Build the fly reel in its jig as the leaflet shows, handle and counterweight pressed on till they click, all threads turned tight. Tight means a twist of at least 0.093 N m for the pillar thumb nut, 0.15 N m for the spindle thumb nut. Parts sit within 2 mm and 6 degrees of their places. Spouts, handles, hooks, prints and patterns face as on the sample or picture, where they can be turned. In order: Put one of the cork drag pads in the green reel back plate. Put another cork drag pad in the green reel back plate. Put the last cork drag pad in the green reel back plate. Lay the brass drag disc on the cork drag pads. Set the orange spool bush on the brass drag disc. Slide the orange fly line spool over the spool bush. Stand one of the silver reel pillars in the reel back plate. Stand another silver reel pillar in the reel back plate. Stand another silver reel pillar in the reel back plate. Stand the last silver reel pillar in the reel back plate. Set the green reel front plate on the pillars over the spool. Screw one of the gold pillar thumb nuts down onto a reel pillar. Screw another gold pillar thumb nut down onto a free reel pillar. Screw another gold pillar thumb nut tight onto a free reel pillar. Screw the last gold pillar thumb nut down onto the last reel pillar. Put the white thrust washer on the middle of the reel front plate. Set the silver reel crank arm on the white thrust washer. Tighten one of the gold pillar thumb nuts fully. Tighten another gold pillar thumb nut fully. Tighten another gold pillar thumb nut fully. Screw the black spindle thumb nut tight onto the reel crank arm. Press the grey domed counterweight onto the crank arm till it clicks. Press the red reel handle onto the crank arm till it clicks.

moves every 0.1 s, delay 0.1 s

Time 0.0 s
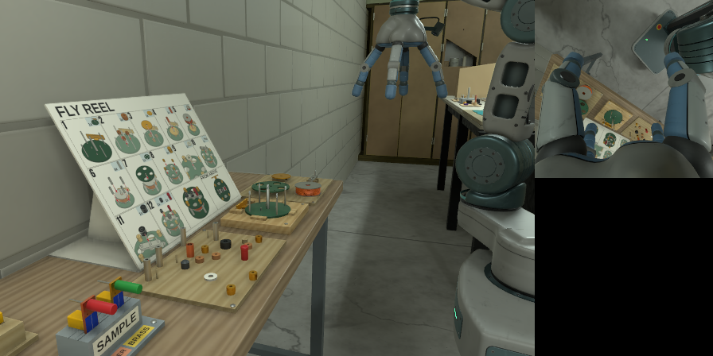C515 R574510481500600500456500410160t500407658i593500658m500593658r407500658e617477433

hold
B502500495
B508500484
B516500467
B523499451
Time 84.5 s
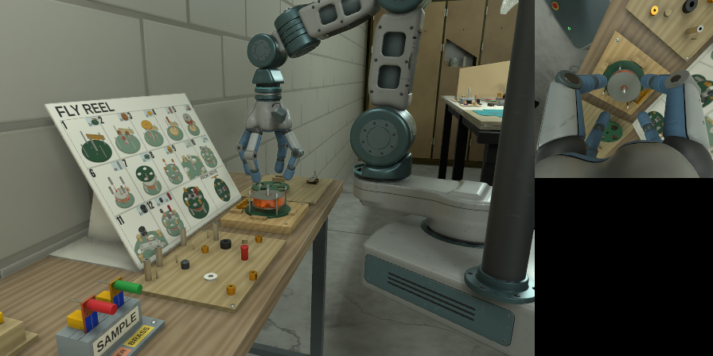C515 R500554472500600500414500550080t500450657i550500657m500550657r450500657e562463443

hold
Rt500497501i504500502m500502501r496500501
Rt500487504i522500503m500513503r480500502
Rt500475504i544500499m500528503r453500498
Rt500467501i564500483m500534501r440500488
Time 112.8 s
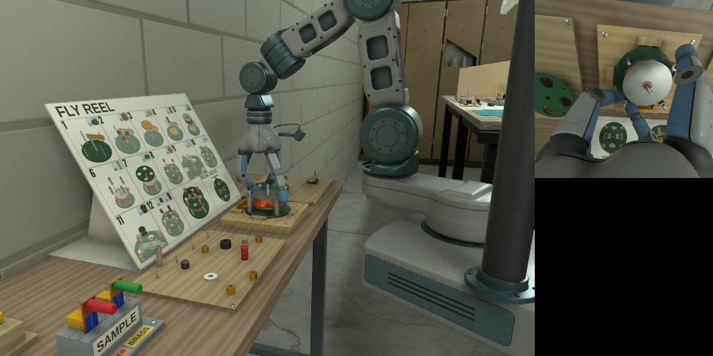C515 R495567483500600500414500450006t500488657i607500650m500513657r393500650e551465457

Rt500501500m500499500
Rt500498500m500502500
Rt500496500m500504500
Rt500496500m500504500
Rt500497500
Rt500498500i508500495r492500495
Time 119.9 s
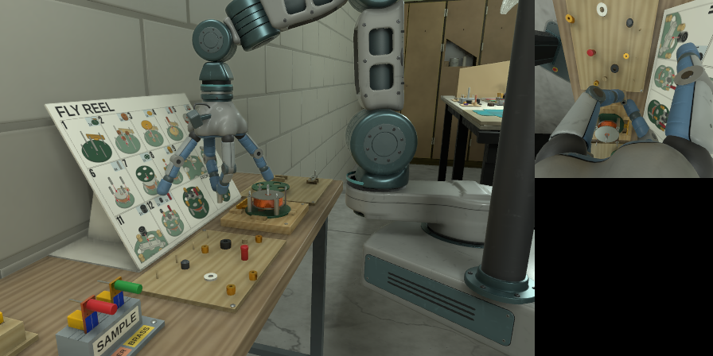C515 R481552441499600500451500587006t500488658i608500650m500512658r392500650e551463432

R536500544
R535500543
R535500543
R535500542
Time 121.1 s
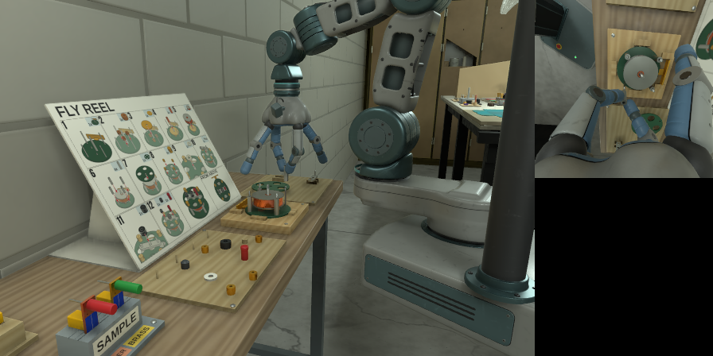C515 R511552477500600500450500586006t500488658i606500651m500512658r393500650e568464439

R500502501
R500507501
R499510501
R499509501
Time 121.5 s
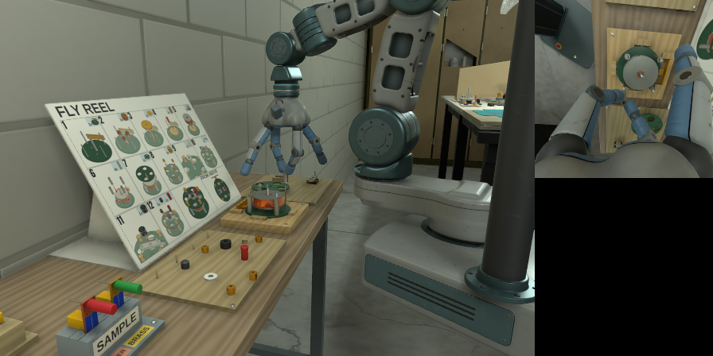C515 R511554477500600500450500586006t500488658i606500651m500512658r393500650e567464440

R500506500
hold
hold
hold
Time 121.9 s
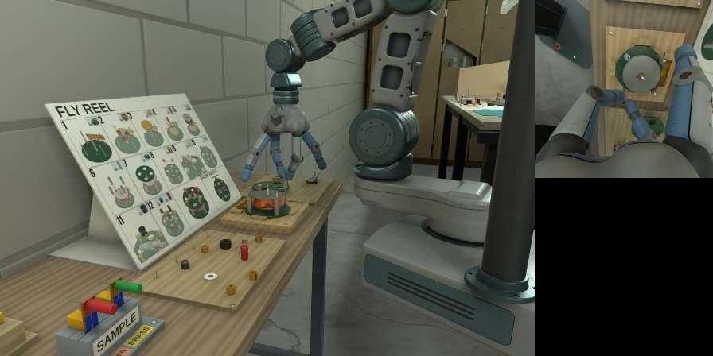C515 R511556477500600500450500586006t500488658i606500651m500512658r393500650e566464440

R500507500
R500514500
R500520500
R500522500
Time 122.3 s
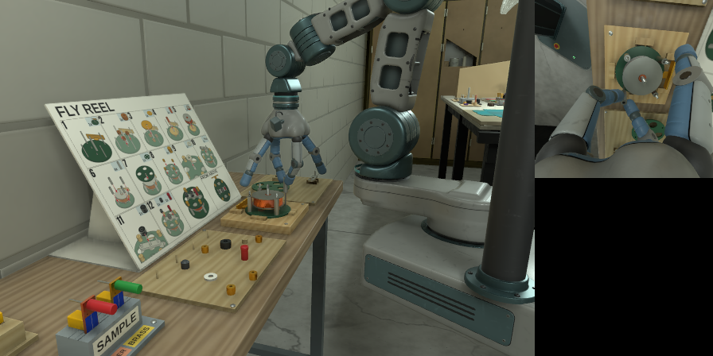C515 R511561477500600500450501586006t500488658i606500651m500512658r393500650e564464442

R500520499
R501515499
R501508500
hold
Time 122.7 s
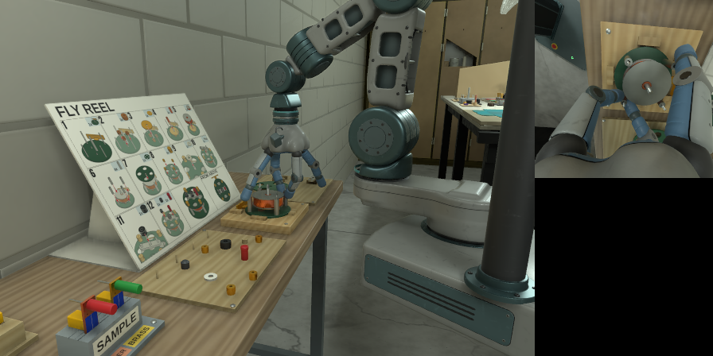C515 R511568477500600500450500586005t500488658i606500651m500512658r393500650e561463444

R500500500
hold
Rt500504498m500493497
Rt500501499m500498499
Rt500499500m500501500
Rt500497500m500503500
Rt500495500m500505500
Rt500494500i509500494m500506499r492500495
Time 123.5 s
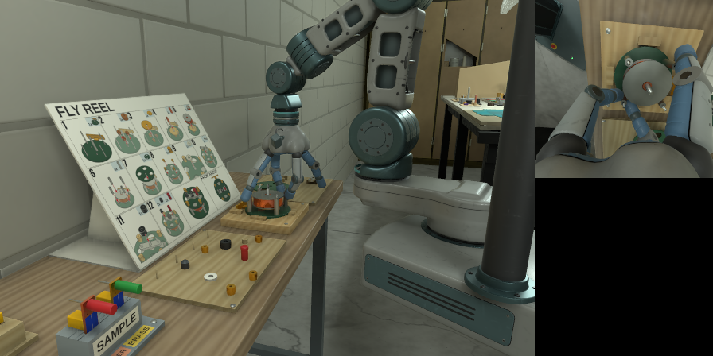C515 R511568477500600500450500586011t500485658i606500651m500515658r393500650e561463444

Rt500497500i512500492m500504499r488500492
Ri513500491m500501499r487500490
R500499500i510500492r490500493
R500494500i507500494r494500495
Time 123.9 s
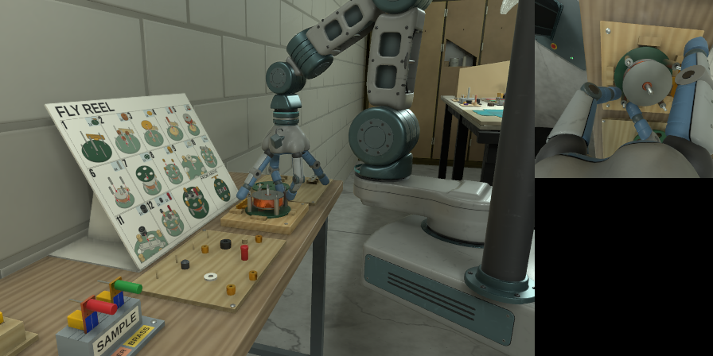C515 R511567477500600500450500586018t500482658i619500642m500518658r380500641e561463444

R500488500r496500497
R500478500
R500471500r499500499
R500474501i501500499
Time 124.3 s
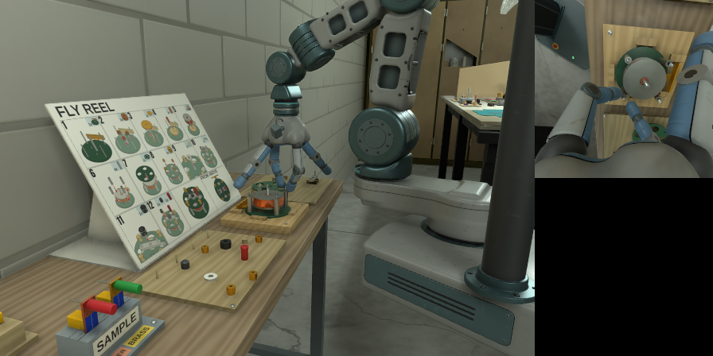C515 R511559477500600500450500586018t500482658i623500639m500518657r376500638e565464441

R500482501
R499491500
R500497500
hold
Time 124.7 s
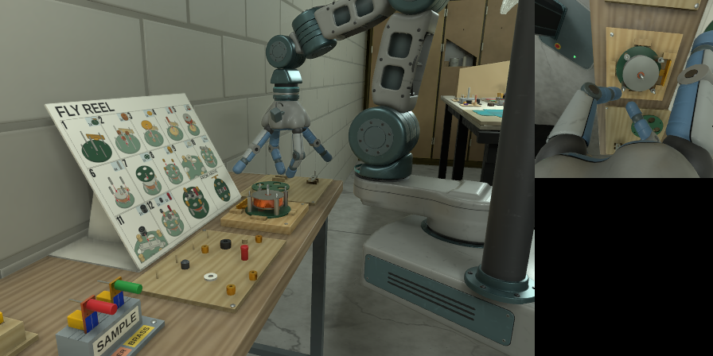C515 R511554477500600500450500586017t500482658i624500638m500518657r376500638e567464440

hold
Rt500497501i499500501m500503501r501500501
Rt500479506i492500507m500522506r508500507
Rt500452507i481500514m500549507r519500514
Rt500439501i474500517m500565501r526500517
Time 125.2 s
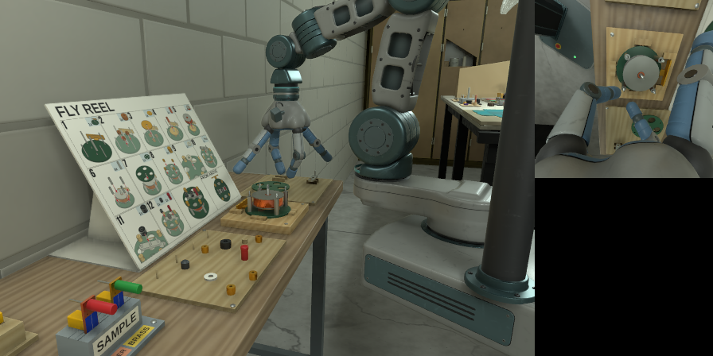C515 R511554477500600500450500586039t500470662i620500642m500528661r380500642e567464440

Rt500446493i476500513m500557494r524500513
Rt500468492
hold
Rm500506498
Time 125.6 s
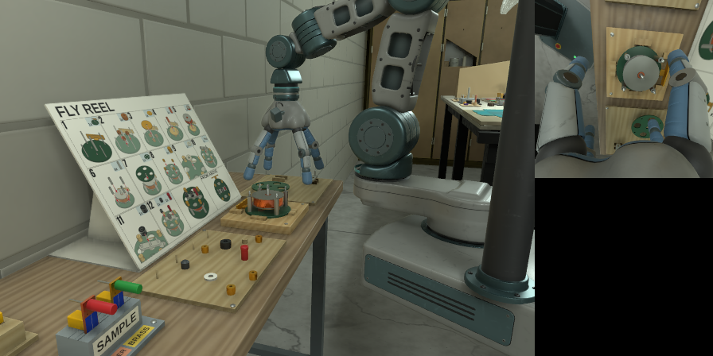C515 R511554477500600500450500586160t500409658i595500657m500590659r405500657e567464440

hold
R499497502t500512500i488500500m500488500r512500500
R498493507500499500500i487500500m500488500r513500500
R496492519500497500500t500511500i488500500m500489500r512500500
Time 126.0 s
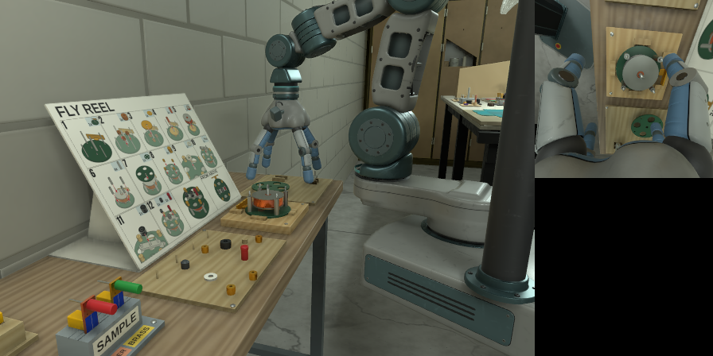C515 R510553478500600500449500586149t500416658i585500658m500585658r415500658e567464440

R494494533500495500500t500511499i489500499m500490499r511500499
R492497544500494500500t500510500i490500500m500489500r510500500
R491499548501493500500t500508501i487500502m500488502r513500502
R491502549501492500500t500503500i496500500m500497500r504500500
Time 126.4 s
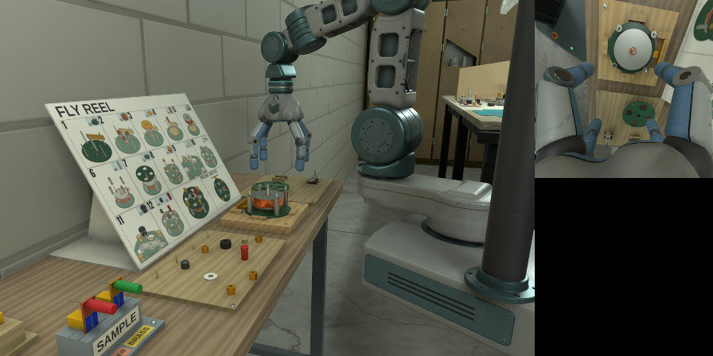C515 R507551495500600499442501581126t500428658i572500658m500573658r428500658e559463451

R491505549501493501500t500509500i487500500m500488500r513500500
R491510546501494501500t500520499i472500498m500472498r528500498
R492514539501494500500t500498499i503500499m500501499r497500499
R494518530501495500500m500509499
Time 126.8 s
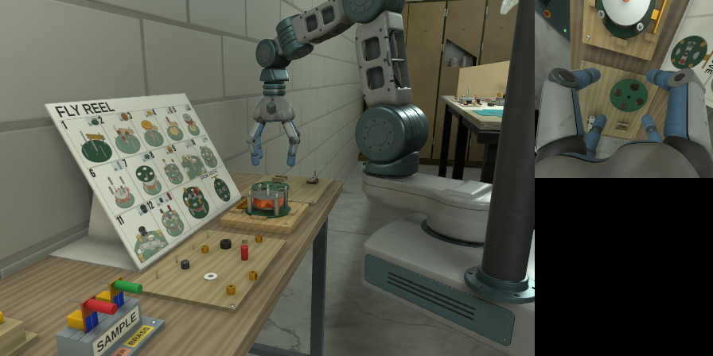C515 R504555514500600500434501575094t500441658i554500658m500555658r446500658e551466466

R495522524501496501500
R497522517
R498519510500499500500i503500500r497500500
R499513504t500500501
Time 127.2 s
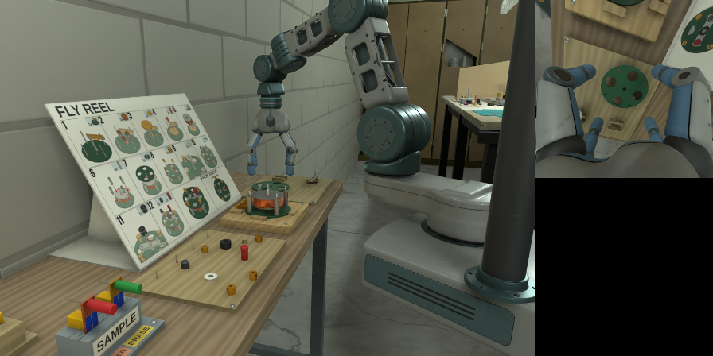C515 R502564522500600499431501573122t500429657i571500657m500570658r429500657e547469473

hold
hold
hold
hold
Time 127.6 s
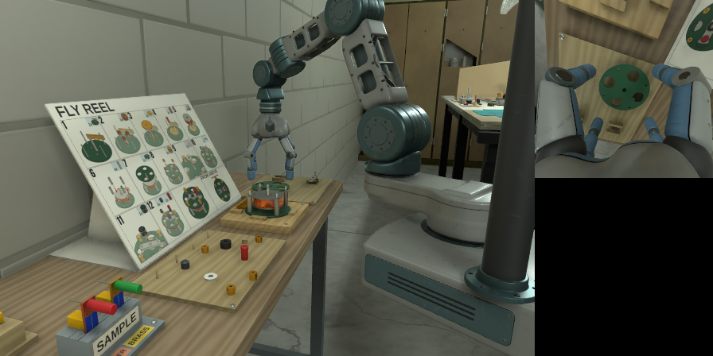C515 R502565522500600500431501572123t500429658i571500657m500571657r429500657e546469474

R500507500
R500514500
R499520500
R499522500
